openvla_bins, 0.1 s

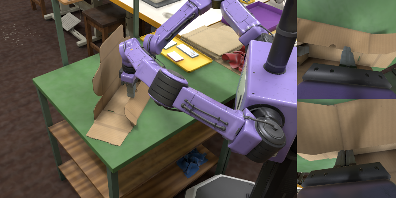R -58 -95 1442, -38 63 68, -32 60 -73, 7. L -71 -21 1290, -3 75 66, -34 61 -72, 0. Base. Camera 884, 3 -76 -65

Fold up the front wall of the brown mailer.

128 128 128 128 128 128 0 134 128 112 129 128 129 1 128 128 128
